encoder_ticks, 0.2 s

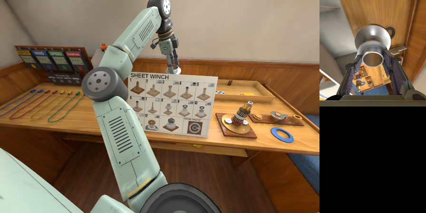R joints -63 113 70 64 66 100 -108, 784 213 1109, 25 -22 -94, 96 13 23, 55. Torso joints 602. Base. Camera 232 36 1338, 67 31 -67, 42 -91 0
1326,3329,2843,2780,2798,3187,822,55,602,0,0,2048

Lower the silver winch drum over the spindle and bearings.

1324,3330,2841,2781,2798,3186,822,43,602,0,0,2048
